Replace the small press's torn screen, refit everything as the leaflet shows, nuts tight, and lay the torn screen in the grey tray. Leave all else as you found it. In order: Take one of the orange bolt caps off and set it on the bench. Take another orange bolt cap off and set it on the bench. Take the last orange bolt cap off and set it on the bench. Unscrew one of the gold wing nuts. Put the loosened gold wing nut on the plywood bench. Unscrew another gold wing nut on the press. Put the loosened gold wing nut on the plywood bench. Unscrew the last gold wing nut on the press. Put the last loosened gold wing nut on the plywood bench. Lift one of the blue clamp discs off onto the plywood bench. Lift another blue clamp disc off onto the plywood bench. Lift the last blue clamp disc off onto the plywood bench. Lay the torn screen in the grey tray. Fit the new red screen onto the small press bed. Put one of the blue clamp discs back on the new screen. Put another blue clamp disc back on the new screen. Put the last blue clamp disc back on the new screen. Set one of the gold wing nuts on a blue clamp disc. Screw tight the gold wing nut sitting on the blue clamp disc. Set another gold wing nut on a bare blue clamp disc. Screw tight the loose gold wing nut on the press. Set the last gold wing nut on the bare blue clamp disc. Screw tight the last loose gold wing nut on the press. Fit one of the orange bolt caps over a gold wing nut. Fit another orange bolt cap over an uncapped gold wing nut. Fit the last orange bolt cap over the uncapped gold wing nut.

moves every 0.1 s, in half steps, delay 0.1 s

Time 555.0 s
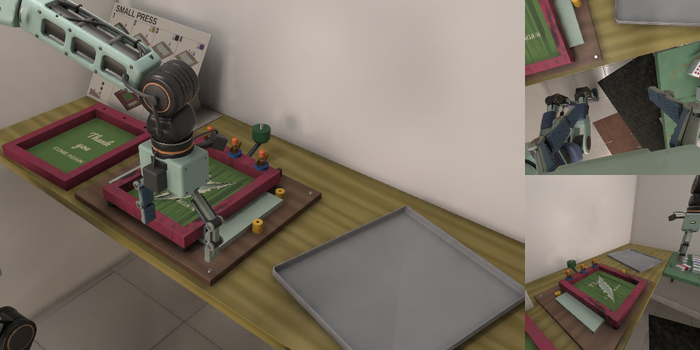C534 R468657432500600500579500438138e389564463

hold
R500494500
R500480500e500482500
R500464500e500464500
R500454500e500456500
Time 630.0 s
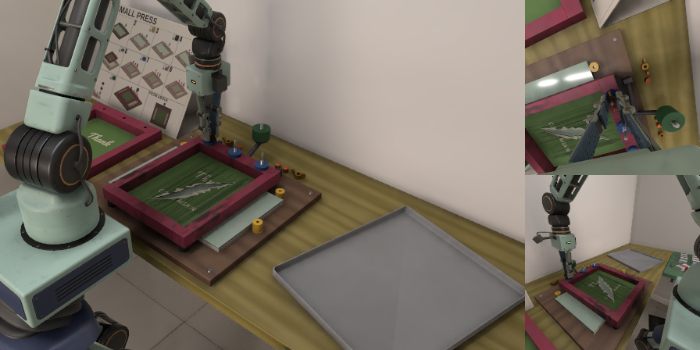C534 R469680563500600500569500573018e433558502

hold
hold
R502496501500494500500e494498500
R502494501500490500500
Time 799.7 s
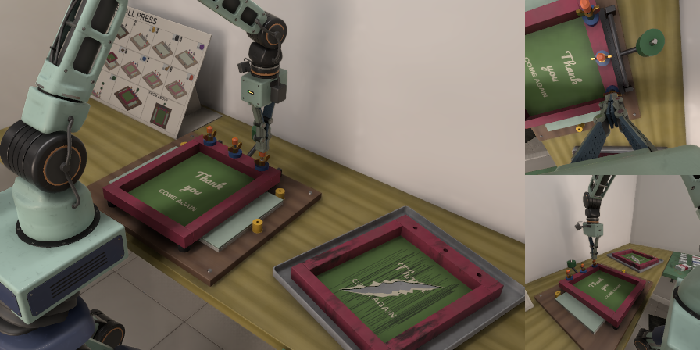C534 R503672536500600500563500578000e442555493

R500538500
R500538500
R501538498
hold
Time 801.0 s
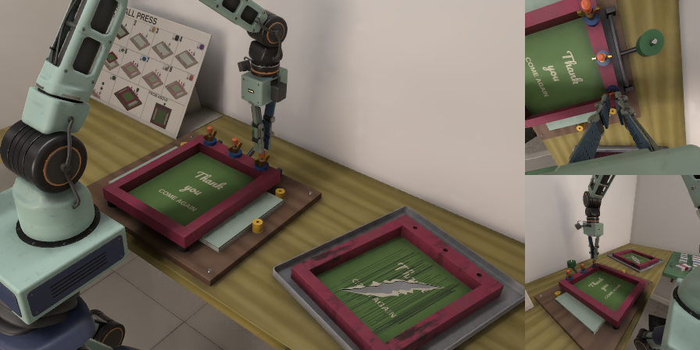C534 R503670536500600500563500578021e442555492

R500468500
R500440500500500500522
R500434500
R500446500
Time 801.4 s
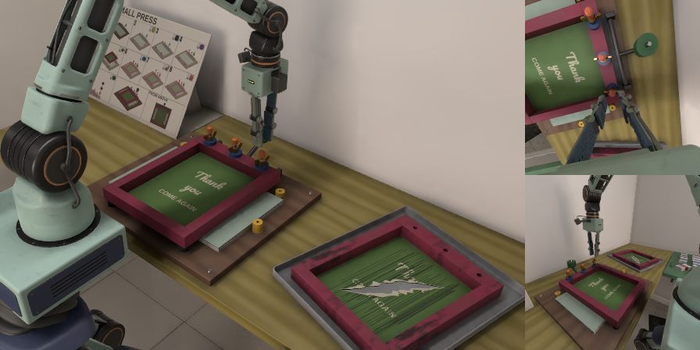C534 R503663536500600500563500578028e440553490

R500470500
R500490500
hold
hold
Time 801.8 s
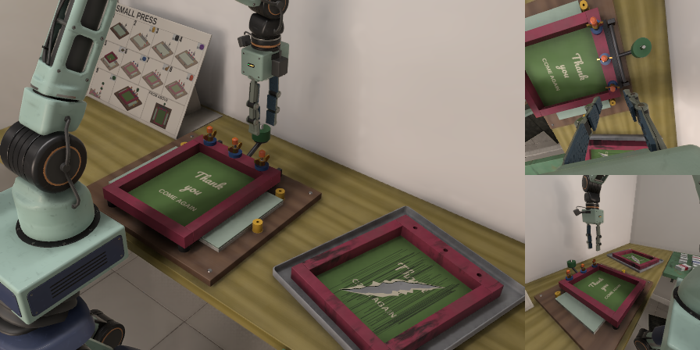C534 R503656536500600500563500578050e438552488

hold
hold
hold
hold
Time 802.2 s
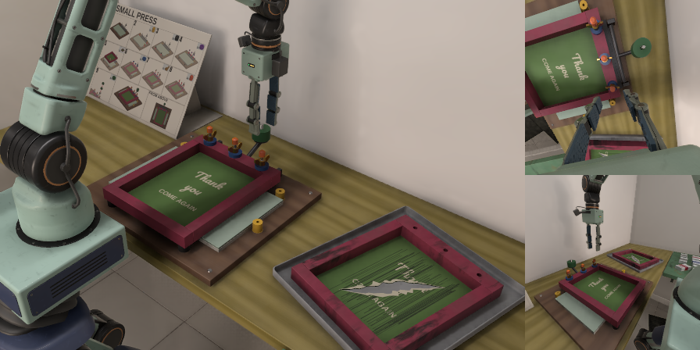C534 R503656536500600500563500578050e438552488

hold
hold
hold
hold
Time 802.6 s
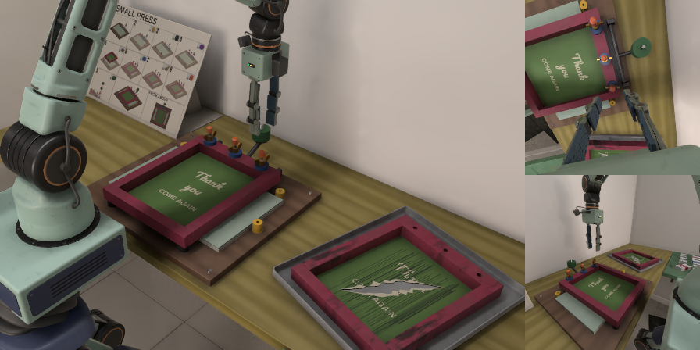C534 R503656536500600500563500578050e438552488

done
